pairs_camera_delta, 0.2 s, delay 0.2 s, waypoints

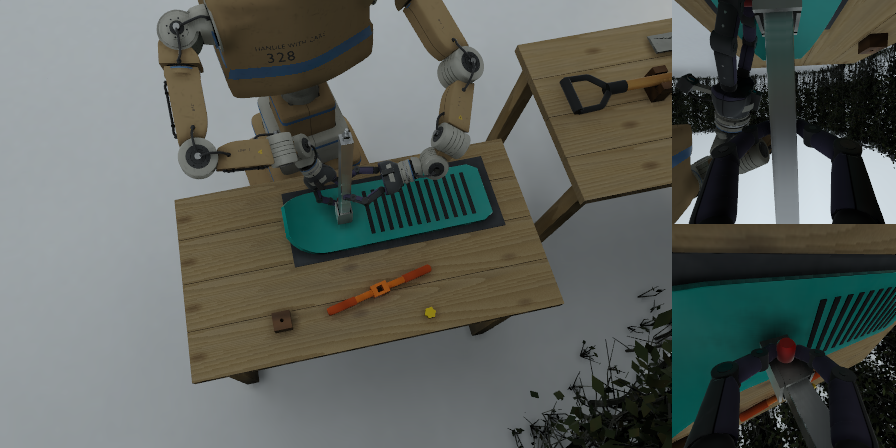R 11 -67 1451, 50 55 67, 87 -36 -35, 15, tips 0 -14 145, 0 18 146. L 28 -89 1307, -95 28 16, 21 91 -37, 21, tips 0 19 146, 0 -19 146. Base. Camera 1379, -1 -37 -93

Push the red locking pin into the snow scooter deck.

R: position x=-1 y=-1 z=+0 rotation rx=-0.2 ry=+0.4 rz=+0.5 grip=-14 thumb thumb_x=+0 thumb_y=+23 thumb_z=-12 index index_x=+0 index_y=-35 index_z=-20 | L: position x=+1 y=+1 z=+5 rotation rx=+0.4 ry=+0.5 rz=+0.0 grip=-14 thumb thumb_x=+0 thumb_y=-26 thumb_z=-12 index index_x=+0 index_y=+36 index_z=-20 | base forward=+0 left=-1 turn_left=+0.0
